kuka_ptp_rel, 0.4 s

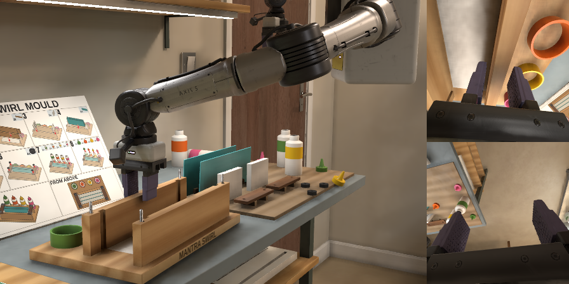R joints 32 131 -38 130 118 -70 40, 250 -500 396, 0 0 -100, -49 -87 0, 94. L joints 67 61 -85 74 84 -72 80, 540 505 102, 0 -2 -100, 92 -38 1, 34. Torso joints 619. Base. Camera 305 1608 388, 8 -98 -16, -100 -8 0

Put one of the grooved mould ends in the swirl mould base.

R: PTP_REL {A1 0.03, A2 0.04, A3 -0.02, A4 -0.04, A5 0.02, A6 -0.05, A7 -0.07}
L: PTP_REL {A1 2.50, A2 4.37, A3 1.19, A4 16.08, A5 -2.25, A6 -4.78, A7 11.28}
L: GRIP(30.8)
